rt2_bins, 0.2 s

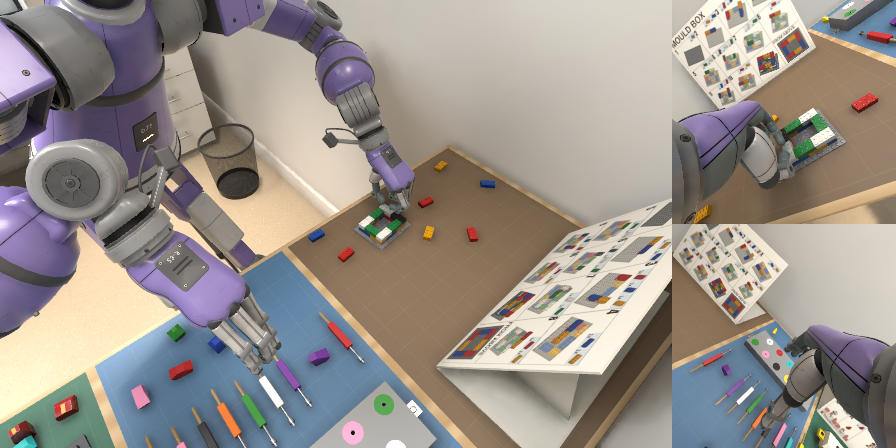R 419 -206 225, 0 0 -100, 100 0 0, 96, tips 15 -12 123, 21 106 124, 4 106 125, -13 107 122. L 419 234 28, 0 0 -100, -97 24 0, 3, tips 18 -34 107, 18 -60 108, 6 -43 74, -10 -40 66. Base. Camera 658 -331 655, -37 55 -75, 85 52 -4

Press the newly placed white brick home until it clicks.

0 128 128 128 128 128 128 0 128 128 128 128 128 128 128 128 128 128 128 128 128 128 122 128 128 128 246 128 128 128 128 128 128 128 128 128 128 128 128 128 128 128
